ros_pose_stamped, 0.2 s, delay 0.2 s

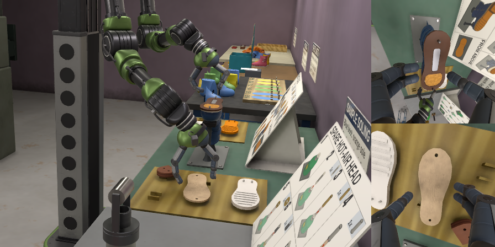R 481 -559 816, 16 -15 -98, -93 -34 -10, 81, tips 0 -50 146, 12 48 147, -12 48 147. L 461 -198 996, 23 -23 -94, 97 -1 24, 49, tips 0 34 130, 12 -32 132, -12 -32 132. Base. Camera 655 -1740 1305, -17 95 -27, 98 19 5
right_pose: {position: {x: 0.4805, y: -0.5590, z: 0.8162}, orientation: {x: 0.812, y: -0.573, z: 0.108, w: 0.013}}
right_gripper: {position: 0.0809}
right_thumb: {thumb_x: 0.0000, thumb_y: -0.0496, thumb_z: 0.1455}
right_index: {index_x: 0.0115, index_y: 0.0484, index_z: 0.1467}
right_middle: {middle_x: -0.0115, middle_y: 0.0483, middle_z: 0.1466}
left_pose: {position: {x: 0.4611, y: -0.1980, z: 0.9964}, orientation: {x: 0.711, y: 0.683, z: 0.003, w: 0.166}}
left_gripper: {position: 0.0489}
left_thumb: {thumb_x: 0.0000, thumb_y: 0.0336, thumb_z: 0.1304}
left_index: {index_x: 0.0115, index_y: -0.0324, index_z: 0.1316}
left_middle: {middle_x: -0.0115, middle_y: -0.0325, middle_z: 0.1316}
base: {forward: 0.0000, left: 0.0000, turn_left: 0.000}

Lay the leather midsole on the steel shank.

right_pose: {position: {x: 0.4838, y: -0.5627, z: 0.8002}, orientation: {x: 0.817, y: -0.577, z: 0.000, w: 0.005}}
right_gripper: {position: 0.0813}
right_thumb: {thumb_x: 0.0000, thumb_y: -0.0503, thumb_z: 0.1455}
right_index: {index_x: 0.0115, index_y: 0.0480, index_z: 0.1467}
right_middle: {middle_x: -0.0115, middle_y: 0.0491, middle_z: 0.1465}
left_pose: {position: {x: 0.4483, y: -0.1315, z: 1.0001}, orientation: {x: 0.703, y: 0.629, z: 0.030, w: 0.330}}
left_thumb: {thumb_x: 0.0000, thumb_y: 0.0338, thumb_z: 0.1304}
left_index: {index_x: 0.0115, index_y: -0.0320, index_z: 0.1312}
left_middle: {middle_x: -0.0115, middle_y: -0.0320, middle_z: 0.1312}
base: {forward: 0.0001, left: -0.0001, turn_left: 0.000}
